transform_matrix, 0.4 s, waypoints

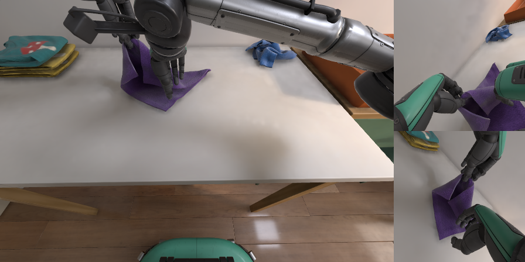R 551 76 857, 0 -1 -100, 96 27 -1, 30, tips 15 24 124, 21 69 125, 4 69 125, -12 70 121, -28 72 109. L 634 167 936, 13 -6 -99, -93 34 -14, 0, tips 15 -42 125, 22 -57 125, 5 -54 126, -13 -49 122, -28 -51 110. Base. Head 0 32. Camera 246 0 1086, 59 0 -81, 0 -100 0
right matrix: -0.272 0.962 -0.003 0.551 0.962 0.271 -0.015 0.076 -0.013 -0.007 -1.000 0.857; gripper: 0.030; thumb: 0.015 0.024 0.124; index: 0.021 0.069 0.125; middle: 0.004 0.069 0.125; ring: -0.012 0.070 0.121; little: -0.028 0.072 0.109
left matrix: -0.348 -0.929 0.130 0.634 -0.938 0.343 -0.060 0.167 0.011 -0.142 -0.990 0.936; gripper: 0.000; thumb: 0.015 -0.042 0.125; index: 0.022 -0.057 0.125; middle: 0.005 -0.054 0.126; ring: -0.013 -0.049 0.122; little: -0.028 -0.051 0.110
base: 0.000 0.000 0.000
head: -0.001 0.559

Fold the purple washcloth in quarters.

right matrix: -0.264 0.965 0.002 0.548 0.965 0.264 -0.015 0.081 -0.015 -0.002 -1.000 0.853; thumb: 0.015 0.025 0.124
left matrix: -0.348 -0.929 0.130 0.634 -0.938 0.342 -0.060 0.167 0.012 -0.142 -0.990 0.936; thumb: 0.020 -0.077 0.105; index: 0.020 -0.039 0.118; middle: 0.005 -0.041 0.120
